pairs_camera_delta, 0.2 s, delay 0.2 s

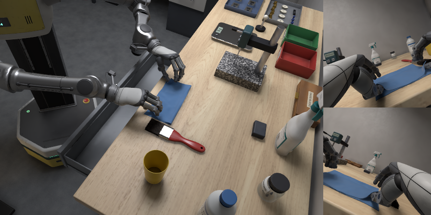R -27 1 876, 62 48 62, 74 -10 -67, 26, tips 15 31 134, 25 72 135, 6 73 135, -11 72 131. L 44 -120 985, 25 94 23, -77 4 64, 26, tips 15 -31 134, 25 -72 135, 6 -73 135, -11 -73 131. Camera 1618, 9 -62 -78

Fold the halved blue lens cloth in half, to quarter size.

R: position x=-9 y=-5 z=-1 rotation rx=-0.6 ry=-0.5 rz=-0.3 grip=+6 thumb thumb_x=-1 thumb_y=-4 thumb_z=+0 index index_x=+0 index_y=+3 index_z=+0 middle middle_x=+0 middle_y=+2 middle_z=+0 ring ring_x=+0 ring_y=+3 ring_z=+0 | L: position x=-8 y=-6 z=+0 rotation rx=+0.0 ry=-0.2 rz=-0.2 grip=+6 thumb thumb_x=-1 thumb_y=+4 thumb_z=+0 index index_x=+0 index_y=-3 index_z=+0 middle middle_x=+0 middle_y=-1 middle_z=+0 ring ring_x=+0 ring_y=-2 ring_z=+0
